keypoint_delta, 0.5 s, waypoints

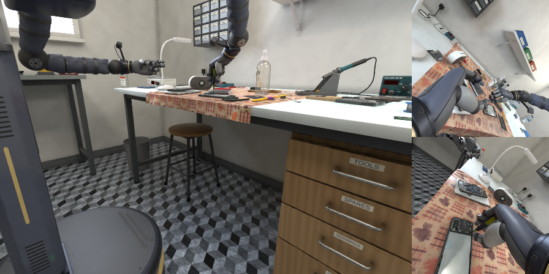R 38 40 972, -10 99 12, -53 -16 83, 13, tips 16 32 124, 25 61 125, 6 59 124, -10 43 56, -22 41 51. L -229 -49 1072, 85 0 -53, -53 0 -85, 35, tips 15 -22 124, 24 -72 125, 6 -72 125, -10 -40 66, -22 -39 59. Base. Camera 856, 0 29 96, 100 0 0

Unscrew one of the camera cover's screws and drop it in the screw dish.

R499509498506501490499499508t499496501i499504500m500508502r500498509l500497508 L501501501502499504498500496t500500500i500500500m500500500r500500500l500500499 B500500500
